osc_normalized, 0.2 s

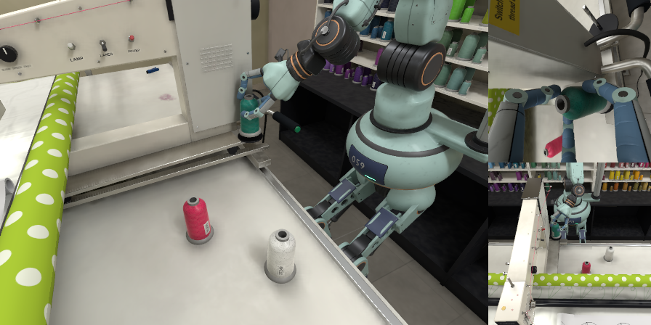R 385 -129 929, 50 -59 -63, -40 49 -78, 42, tips 0 -23 143, 29 13 145, -30 14 146. Camera 682 444 1216, -36 -72 -59, -88 46 -4

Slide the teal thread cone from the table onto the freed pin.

[0.000, 0.005, -0.056, 0.000, 0.000, 0.000, 0.62, 0.000, 0.000, 0.000, 0.018, -0.001, 0.006, -0.016, -0.001, 0.004]
